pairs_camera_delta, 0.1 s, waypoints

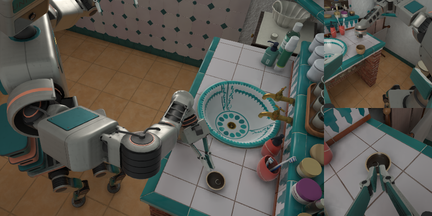R 180 221 895, 41 90 11, -85 43 -31, 8. L -183 -417 993, 27 94 -22, -96 25 -10, 144. Camera 917, 0 -59 -80

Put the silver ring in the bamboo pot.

R: position x=+23 y=+40 z=-8 rotation rx=+0.2 ry=-0.5 rz=+0.0 grip=+1 | L: position x=+0 y=+0 z=+0
